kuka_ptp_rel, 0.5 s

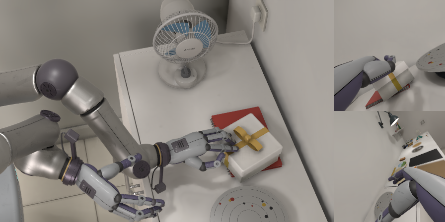R joints -37 15 132 79 -74 30, 460 -194 277, 93 14 -35, 12 -99 -7, 106, tips 16 -12 136, 28 115 137, 6 116 138, -18 116 134. L joints -33 67 85 48 -59 -38, 677 -58 58, 65 0 -76, -76 -9 -65, 4, tips 55 -96 79, 28 -115 137, 5 -117 138, -18 -116 134. Camera 365 -781 1362, 14 57 -81, 97 -26 -1

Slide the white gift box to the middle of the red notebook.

L: PTP_REL {A1 0.94, A2 -0.38, A3 1.31, A4 -2.67, A5 0.35, A6 1.49}
L: GRIP(3.1)
L: SET_thumb({thumb_x 0.8, thumb_y -0.2, thumb_z 0.9})
